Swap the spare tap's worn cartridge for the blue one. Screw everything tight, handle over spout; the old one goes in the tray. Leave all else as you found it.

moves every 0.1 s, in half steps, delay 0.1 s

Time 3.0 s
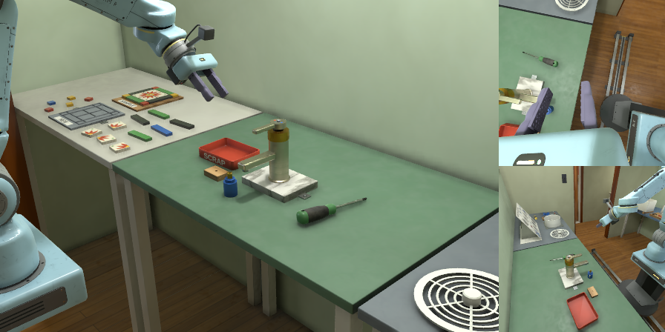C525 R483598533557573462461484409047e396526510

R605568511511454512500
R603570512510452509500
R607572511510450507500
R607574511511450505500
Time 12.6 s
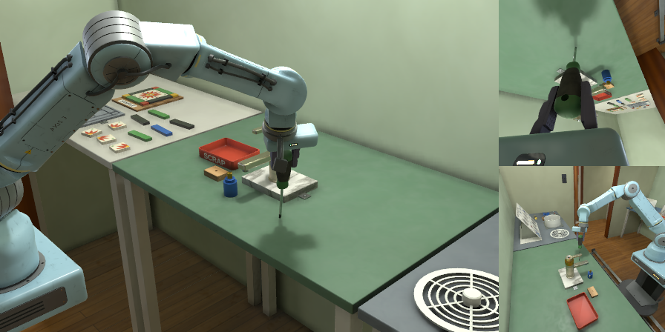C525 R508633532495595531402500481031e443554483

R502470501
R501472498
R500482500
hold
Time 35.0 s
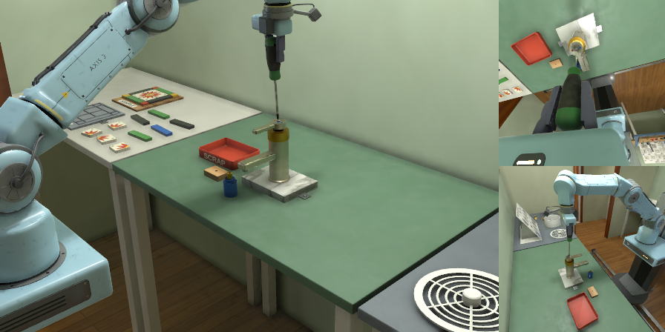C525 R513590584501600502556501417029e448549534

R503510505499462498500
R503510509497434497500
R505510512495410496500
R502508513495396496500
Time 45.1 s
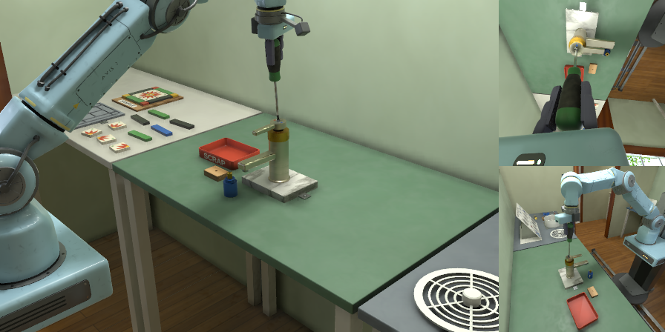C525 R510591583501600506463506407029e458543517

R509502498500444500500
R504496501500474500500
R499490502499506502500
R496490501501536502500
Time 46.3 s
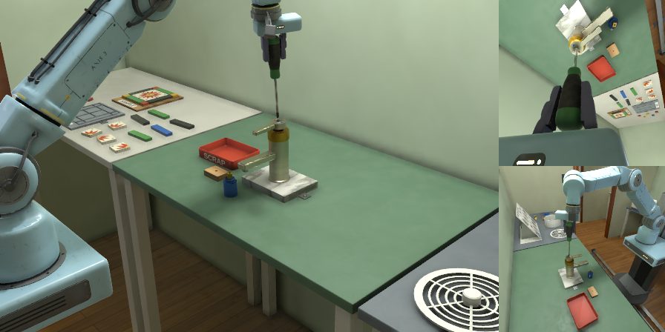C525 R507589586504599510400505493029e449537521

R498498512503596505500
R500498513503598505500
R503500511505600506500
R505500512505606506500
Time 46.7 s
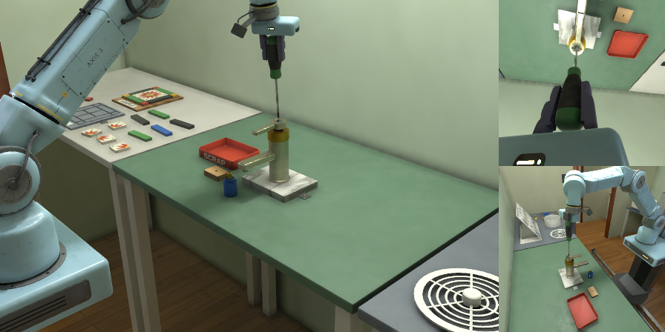C525 R507589588508599509429500570029e446538526

R507498511505606506500
R512500510505608506500
R513500506505612506500
R513500504504612507500
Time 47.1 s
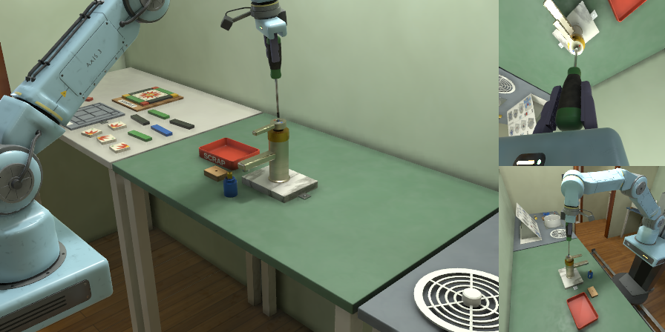C525 R510589590510599505494495600029e445543532

R515500500504614507500
R513500498505614506500
R514500494505614506500
R513500491505612506500
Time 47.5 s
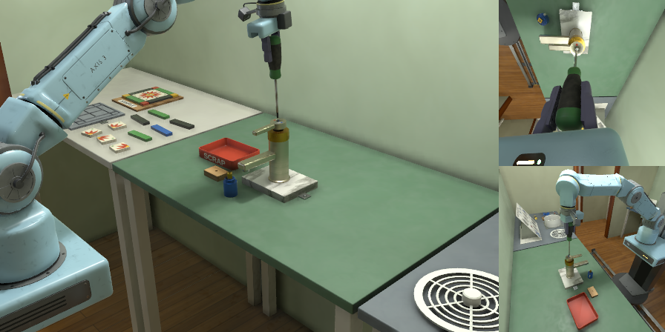C525 R512588590508600501572494569029e448551536

R512502489505612506500
R508500488505610506500
R506500487505602506500
R503500490503578503500
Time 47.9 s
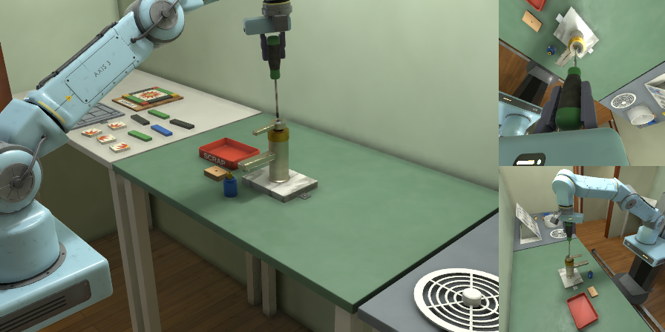C525 R514589587504600500600496494029e451555537

R500498494503552503500
R499498498502526501500
hold
R500500500500500500500
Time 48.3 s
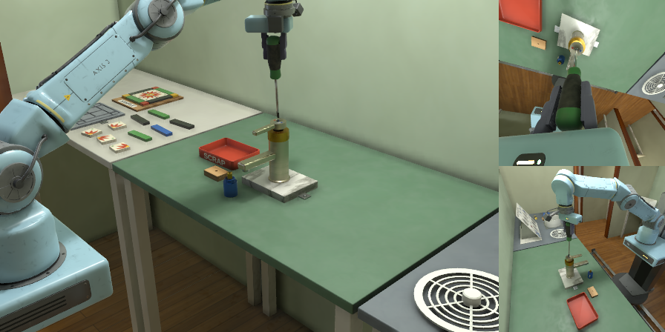C525 R514589587503600500595497469029e450554537

hold
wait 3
R500500500
R500502500
R500506500
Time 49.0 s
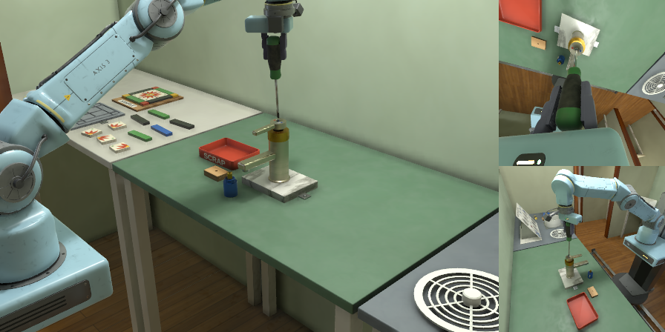C525 R514589586503600500595497470029e450555537

R498510499500498500500
R498512501500484500500
R499510504499462498500
R497510510497432497500
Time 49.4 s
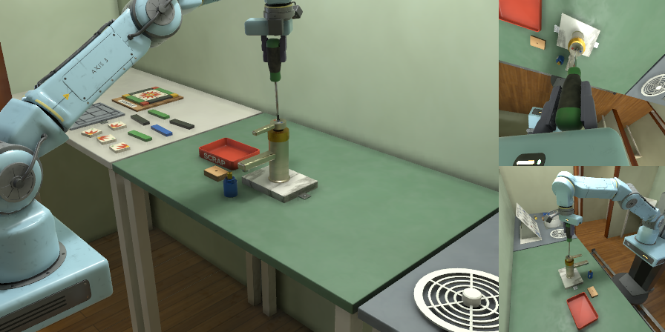C525 R514590587504600501598496483029e449553537

R496510513495408496500
R494510513493392496500
R492510512493386496500
R489510509493388496500
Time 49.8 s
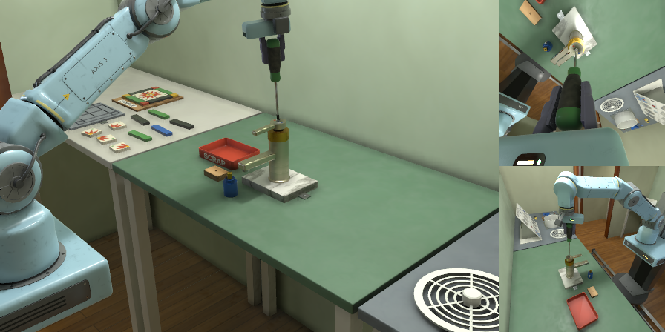C525 R513590589508600501587493548029e448551536

R488510505493390496500
R487512502493386496500
R487512500493386496500
R488512498493386496500
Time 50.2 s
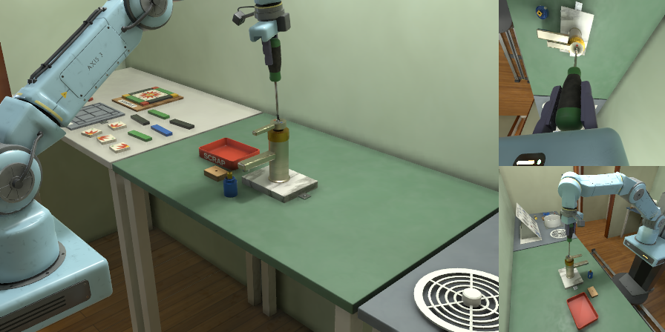C525 R510590590510599504522494597029e445544533

R489512495493386496500
R490512493493388496500
R491512489493390496500
R495510488493394496500
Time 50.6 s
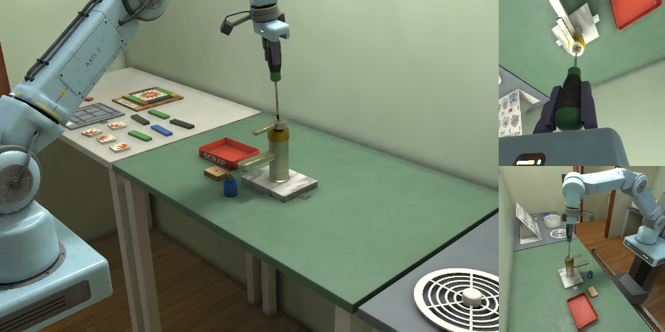C525 R507590589509599508433500575029e445538527

R498510487493396496500
R500510487493398494500
R502510486495398494500
R506510487495402496500
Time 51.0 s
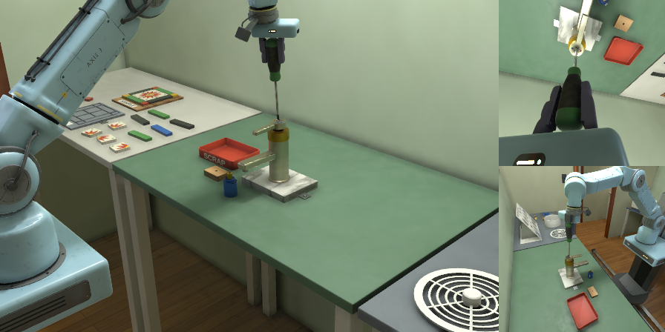C525 R507590586506599510401505515029e448537521

R507510490495404496500
R507510490495402494500
R509510492495402494500
R512508493495406496500
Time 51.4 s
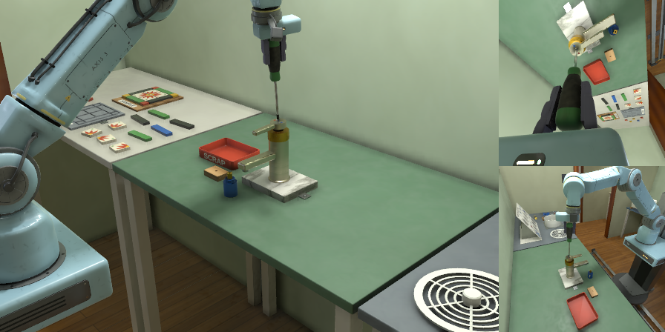C525 R508590584503600509422508437029e452538519

R514508496495406496500
R513508498497406497500e529526494
R511506499497424497500e528524492
R509500498498448499500
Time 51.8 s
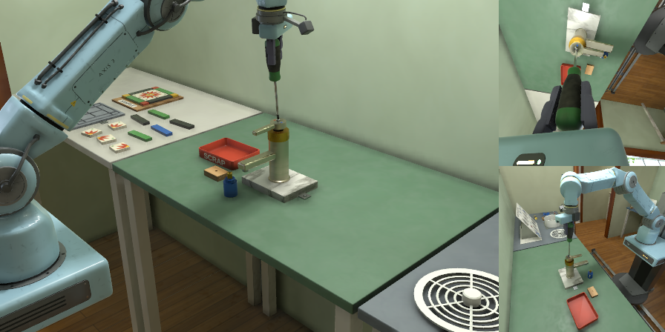C525 R510590583501600506472506404029e457543518

R504496499500482500500
R498490499502510501500
R494488500502542501500e485486502
R491494502503572503500e479480502
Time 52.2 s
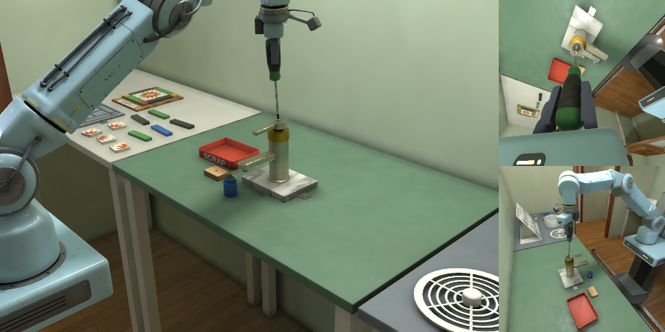C525 R510589583500600506478506403029e457542518

R489500503505586506500
R491498503505592506500
R490498505503592505500
R491500510503592503500
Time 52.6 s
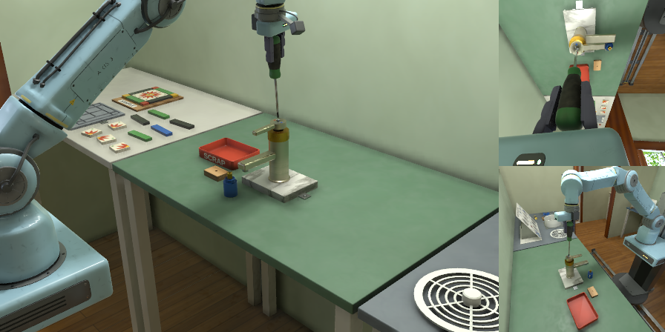C525 R508589584502600509423507437029e453539519

R493500510505594504500
R495500509505592506500
R497498512505596506500
R498498512503600505500
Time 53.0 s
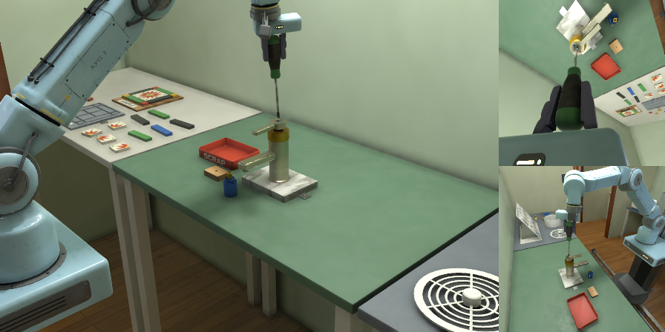C525 R507589586505599510400505503029e449537521

R500498513503600505500
R504502514505604506500
R507500512505604506500
R510498509505606506500
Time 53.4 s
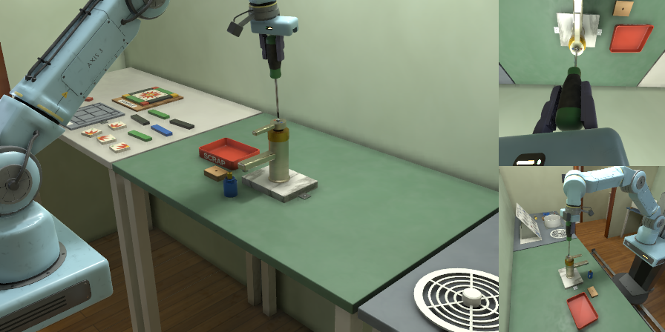C525 R508589589508599508431500572029e446539527

R510500507505610506500
R513500506505610506500
R513500504505614506500
R515500500505612506500
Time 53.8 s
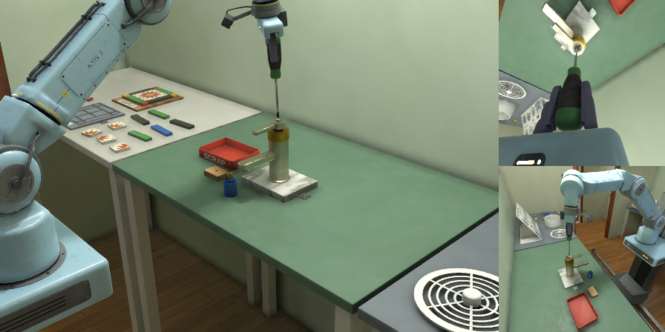C525 R510588590509599504508495600029e446546533

R513500498505612506500
R514500496505612506500
R511500493505610506500
R510500488505610506500
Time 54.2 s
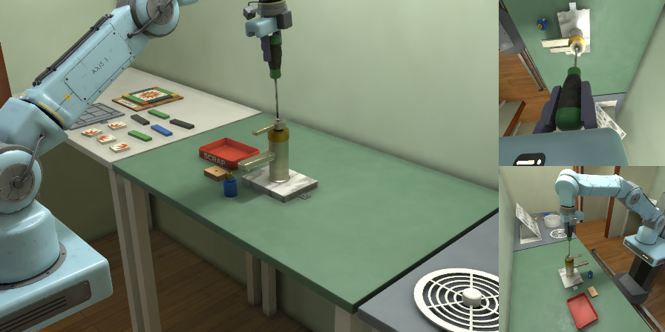C525 R513588590507600500580494559029e449553536

R508500488505608504500
R506502487505600504500
R503500490505574504500
R502498492503550503500
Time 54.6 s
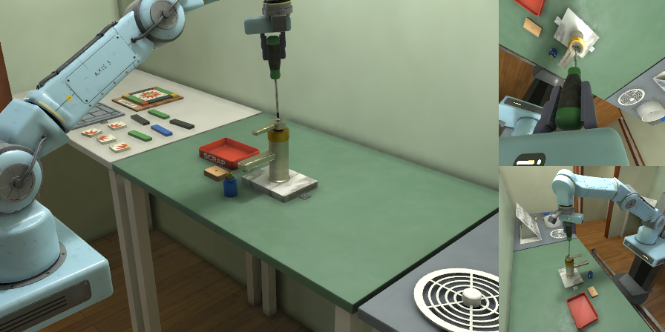C525 R514588587504600500599496485029e451554536

R501500496501526502500
hold
hold
hold
